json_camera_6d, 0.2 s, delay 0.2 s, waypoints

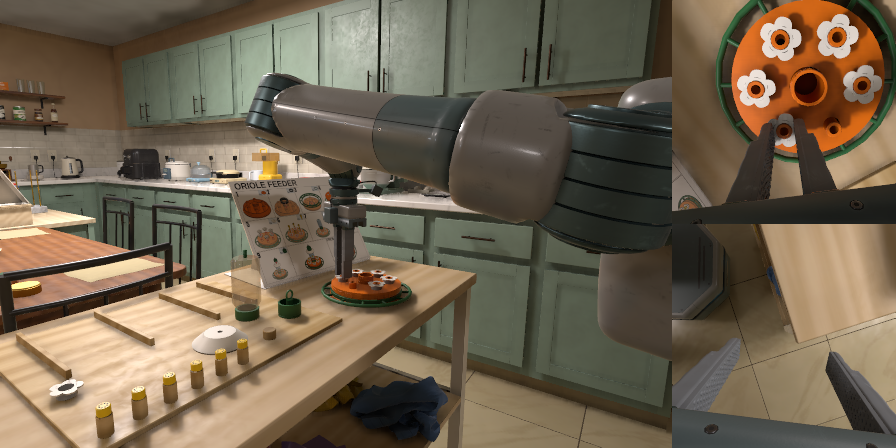R 425 -39 1104, -21 98 6, -46 -15 87, 97. L 18 115 984, 0 99 17, 48 15 -87, 22. Base. Camera 1154, 0 -99 -17
{"right": {"position": [0.425, -0.039, 1.104], "rotation": [-0.861, -0.153, -0.485, -0.465, -0.151, 0.873], "gripper": 0.097}, "left": {"position": [0.018, 0.115, 0.984], "rotation": [0.880, -0.076, 0.469, 0.475, 0.151, -0.867], "gripper": 0.022}, "base": [0.000, 0.000, 0.000]}

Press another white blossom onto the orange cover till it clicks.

{"right": {"position": [0.424, -0.039, 1.106], "rotation": [-0.863, -0.157, -0.481, -0.462, -0.141, 0.875], "gripper": 0.097}, "left": {"position": [0.018, 0.110, 0.984], "rotation": [0.876, -0.077, 0.476, 0.482, 0.144, -0.864], "gripper": 0.022}, "base": [0.000, 0.000, 0.000]}
